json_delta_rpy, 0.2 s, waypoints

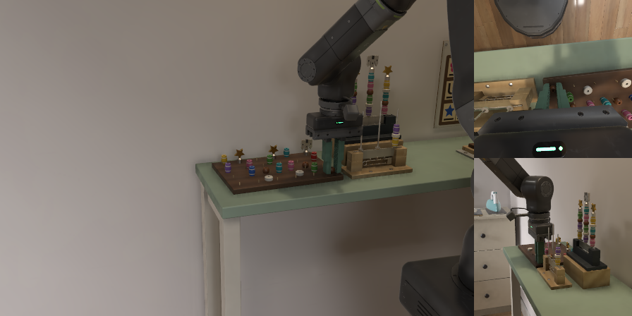R 436 153 866, 0 0 -100, -6 100 0, 13. Camera -578 575 1262, 93 -19 -33, -21 -98 -1

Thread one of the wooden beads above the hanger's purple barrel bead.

{"arm": {"position": {"x": 0.0, "y": -0.1, "z": 10.0}, "rotation": {"roll": -0.1, "pitch": 0.0, "yaw": -0.4}, "grip": 0.08}}
